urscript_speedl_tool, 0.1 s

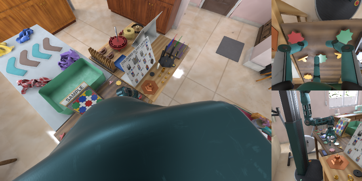R -26 795 262, -1 100 0, -93 -1 -36, 59, tips 0 -38 152, 33 19 152, -33 19 152. Base. Camera 850, 0 91 41, 100 0 0

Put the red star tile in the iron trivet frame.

speedl(in_tool([-0.058, -0.139, 0.028, -0.02, 0.01, 0.83]), a=5)
rq_move(152)
set_thumb([0.000, 0.000, 0.000])
set_index([0.000, 0.000, 0.000])
set_middle([0.000, 0.000, 0.000])
set_base([0.000, 0.000, 0.00])
